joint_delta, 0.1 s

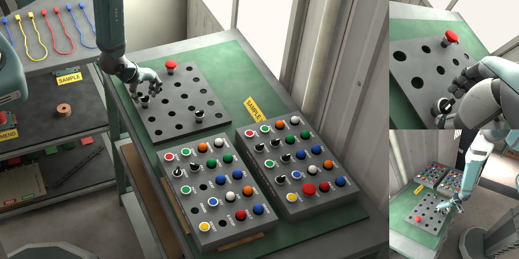R joints -6 72 110 -39 0, 527 61 75, 0 0 -100, 100 10 0, 41, tips 15 19 124, 21 75 125, 4 75 126. Torso joints 939. Camera -113 -1072 1276, 41 56 -72, 82 -58 2

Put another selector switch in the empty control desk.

R500519485493501501t500500500i500500500m500501500
